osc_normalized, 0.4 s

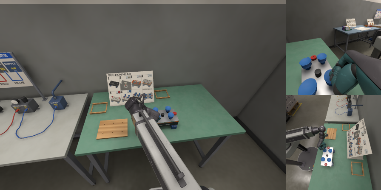R 560 10 985, 44 -41 -80, -68 -74 0, 0, tips 22 45 80, 18 47 118, 6 36 87, -9 32 78, -20 32 71. Base. Camera 38 163 1612, 77 -7 -63, -9 -100 0

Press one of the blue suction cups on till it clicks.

[-0.002, -0.002, -0.058, 0.000, 0.000, 0.000, 1.00, 0.000, 0.000, 0.000, -0.006, 0.015, 0.006, 0.000, 0.000, 0.000, 0.000, 0.000, 0.000, 0.000, 0.000, 0.000, 0.000, 0.000, 0.000]
